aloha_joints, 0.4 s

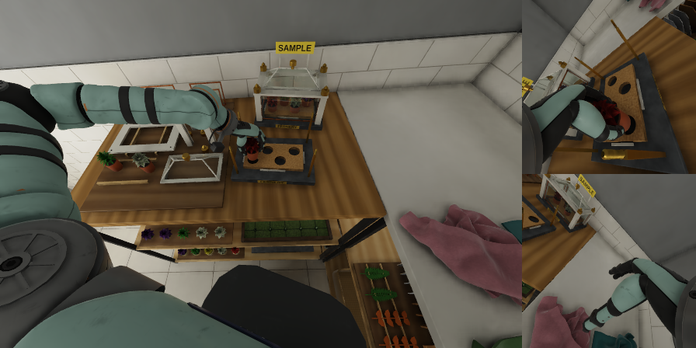R joints -42 113 76 121 120 -78 58, 427 -300 287, 0 0 -100, 98 20 0, 81, tips 13 -10 103, 18 89 104, 3 90 105. L joints 78 82 -76 121 89 -46 29, 480 199 79, 0 0 -100, -70 71 0, 31, tips 13 -18 104, 20 -61 105, 5 -62 105. Torso joints 204. Base. Head 20 47. Camera 156 27 492, 50 23 -83, 34 -94 -6
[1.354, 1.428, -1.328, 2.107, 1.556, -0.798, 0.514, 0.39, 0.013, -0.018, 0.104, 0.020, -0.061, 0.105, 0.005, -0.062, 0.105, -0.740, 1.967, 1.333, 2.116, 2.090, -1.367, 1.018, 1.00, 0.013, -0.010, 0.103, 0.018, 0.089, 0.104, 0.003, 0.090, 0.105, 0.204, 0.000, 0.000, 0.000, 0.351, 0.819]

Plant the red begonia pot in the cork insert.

[1.346, 1.428, -1.331, 2.106, 1.544, -0.790, 0.511, 0.20, 0.014, -0.032, 0.101, 0.019, -0.053, 0.104, 0.005, -0.055, 0.103, -0.740, 1.968, 1.332, 2.115, 2.090, -1.366, 1.017, 1.00, 0.013, -0.010, 0.103, 0.018, 0.089, 0.104, 0.003, 0.090, 0.105, 0.204, 0.000, 0.000, 0.000, 0.348, 0.820]
